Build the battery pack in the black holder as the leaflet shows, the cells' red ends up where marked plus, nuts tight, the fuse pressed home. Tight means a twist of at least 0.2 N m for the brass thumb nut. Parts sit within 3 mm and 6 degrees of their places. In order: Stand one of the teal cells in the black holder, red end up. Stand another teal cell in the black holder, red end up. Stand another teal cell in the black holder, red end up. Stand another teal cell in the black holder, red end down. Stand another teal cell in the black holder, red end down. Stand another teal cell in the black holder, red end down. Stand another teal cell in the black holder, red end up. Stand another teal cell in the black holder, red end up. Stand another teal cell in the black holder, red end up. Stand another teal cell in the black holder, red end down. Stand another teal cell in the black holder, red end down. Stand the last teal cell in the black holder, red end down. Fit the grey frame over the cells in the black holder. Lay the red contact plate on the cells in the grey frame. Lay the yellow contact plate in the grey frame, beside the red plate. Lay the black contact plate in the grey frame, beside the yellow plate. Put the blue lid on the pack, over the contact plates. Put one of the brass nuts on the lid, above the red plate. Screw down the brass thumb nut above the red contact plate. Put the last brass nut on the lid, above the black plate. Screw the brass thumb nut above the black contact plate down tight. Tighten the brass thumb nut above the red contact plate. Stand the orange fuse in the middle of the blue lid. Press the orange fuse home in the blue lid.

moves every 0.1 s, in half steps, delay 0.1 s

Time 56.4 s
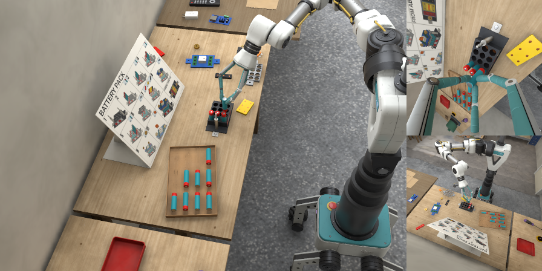C552 R501816538455581462587529459015t500485699i510506699m489509698e606758621

R502518498
hold
R502500498
hold
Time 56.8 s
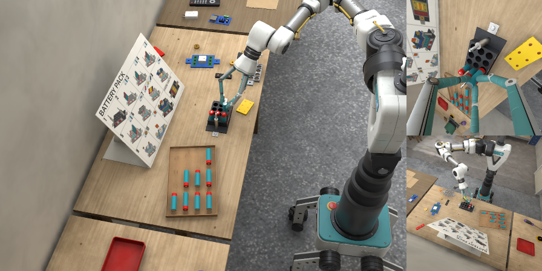C552 R501821538455581462587529459015t500485699i510506699m489509698e606760621

hold
R502500498500502502500
R502504498
R502508498
R504512498
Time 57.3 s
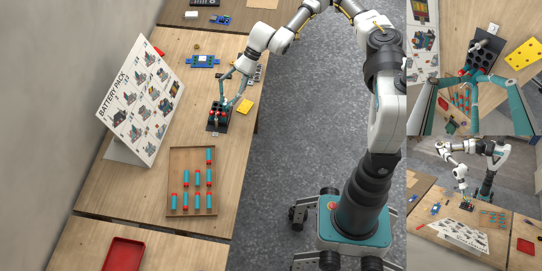C552 R501822538454580462586530459015t500485699i510506699m489509698e606760621

R502512498
R502512498
R502512498
R502512496
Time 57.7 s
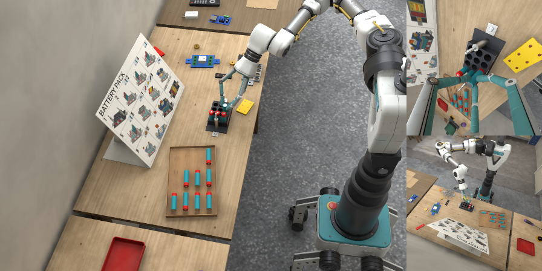C552 R501824538454580462586530459015t500485699i510506699m489509698e606761621

R502512498
R502512498
R502512498
R502512498
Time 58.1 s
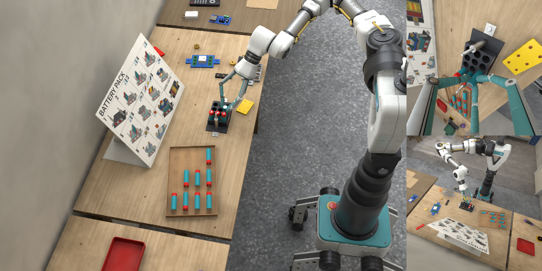C552 R501826538454580462586530459015t500485699i510506699m489509698e606761621

R502510498
hold
hold
hold
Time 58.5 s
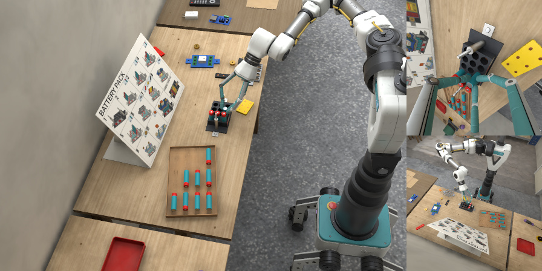C552 R501828538454580462586530459015t500485699i510506699m489509698e606762621

hold
Rt500504499m503495499
Rt500501500m500500501
Rt500499500i501501500m499500500
Rt500498500i502501500m499500499
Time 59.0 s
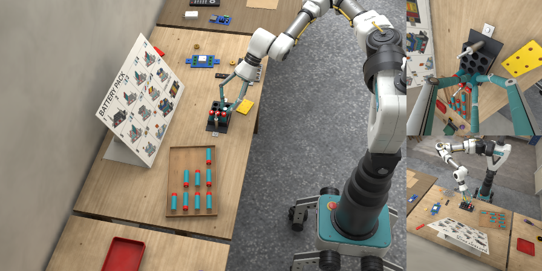C552 R501829538454580462586530459016t500484699i510506699m488510699e606762621

Ri503501500m499500499
Rt500499500i502501500
R504484498
R506460500498502498500
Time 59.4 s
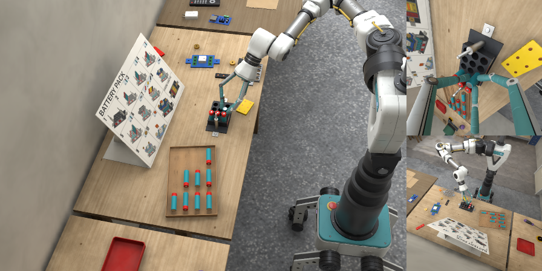C552 R501829538454580462586530459020t500482699i513507699m487510698e606762621

R499434488491514491500t500498500i501501500m499501500e492472501
R483416463478532476500i502501500m499500500
R461424433463552459500t500499500i504502500m498500501
R441446408452568443500m497500501
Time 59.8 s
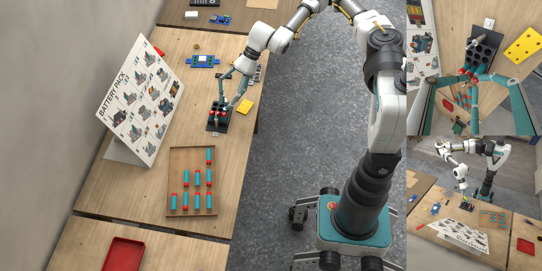C552 R500819535456581461583520448023t500480699i514508699m486510698e604759621

R432470393449578432500
R429484385448584426500
R427492383450586423500e368500425
R427496383454588421500e376500419
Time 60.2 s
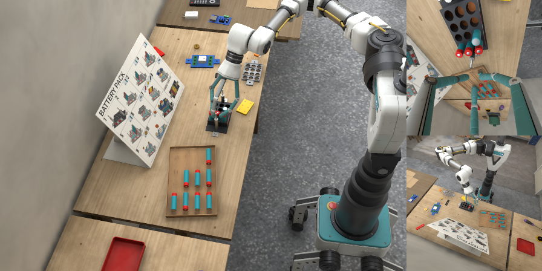C552 R489814518469583454552474418027t500480699i517510699m483510699e584758613

R427500383458588419500e381500411
R427506383462588417500t500499500e387504404
R427518385466586414500
R427532387470584414500
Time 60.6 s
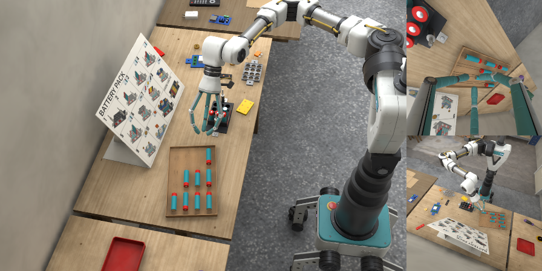C552 R478815499483582446490444418027t500480699i517510699m483510699e563758599

R430546391474582416500
R436558394480576419500
R445560410485566429500e436528388
R457554429488552443500e451524405
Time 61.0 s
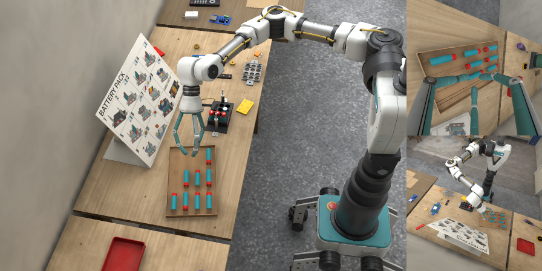C552 R467822481496579439432453444027t500479699i517510699m483510699e548762580

R472538452493536462500
R486522473497520480500
hold
hold
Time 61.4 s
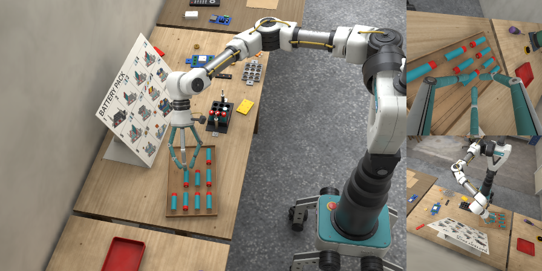C552 R463829473501577436414468461027t500479699i517510699m483510699e541765568

hold
hold
R502512500
R504528500
R504538500500502500500
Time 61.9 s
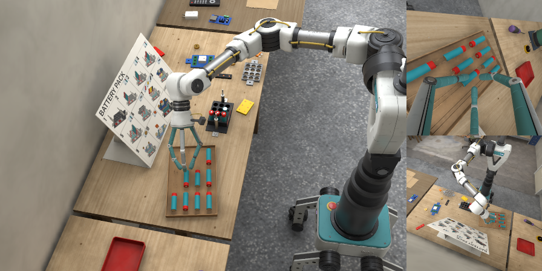C552 R463830473501577436413468461027t500479699i517510699m483510699e541765567

R504540498
R502536498
R502532498t500503500i498499500m501499500
R502522498t500505500i496498500m503498500
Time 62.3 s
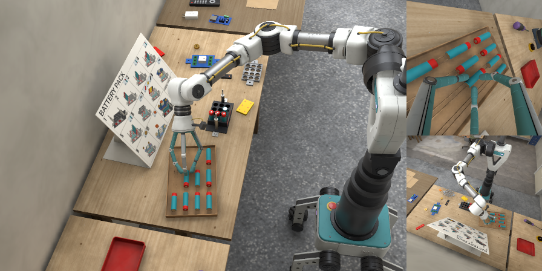C552 R463836473500577436413468462027t500480699i517510699m483510699e542769567

R502512498t500505500
R502504498t500505500i496498500m503498500
Rt500501500i499500500m500499500
Rt500505498i494497498m505496498
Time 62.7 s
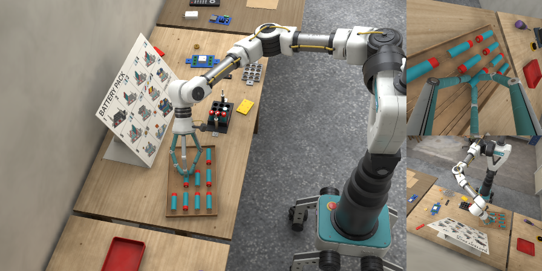C552 R463838473500576436413468462021t500484700i516509699m485509700e542770566

Rt500507497i491495497m508495497
R502502498
Ri490494497m509494497
Rt500508497i488493496m510494496
Rt500509497i487493496m511493496
R502490498
R502466498
R504440502502496504500e501468512
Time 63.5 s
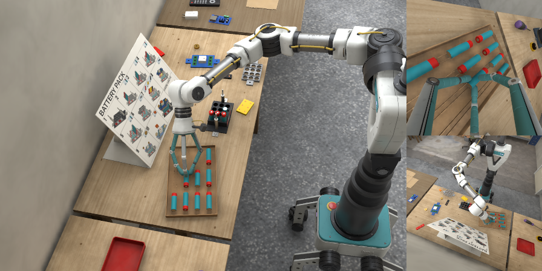C552 R463838473500576435413468462018t500486699i514508699m487509699e542771566

R509420507503492510500t500507498i493495498m510493496e504456522
R516406521505484520500t500506498i501500500m508492496
R525394538508472533500
R534386556511462545500i500501500m507491497
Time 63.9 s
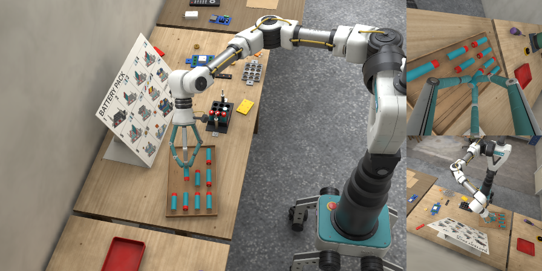C552 R464826475498578437418463457015t500486699i510505698m487509699e542764570

R541384569516452555500i498500500m506491497e544444581
R548392581521442563500e554448586
R555406590525434570500e565456591
R561430600532424576500i499500500m507490496e577470595
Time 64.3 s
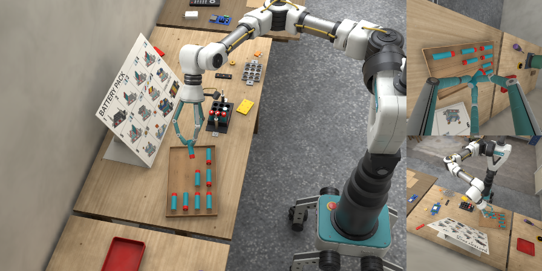C552 R470808488490581443447447434015t500486699i510506698m487509699e549755583

R564456608538418577500e589484598
R566478613542414579500i500501500e597494593
R569492615548412579500e605500591
R569498615552410576500e613504586
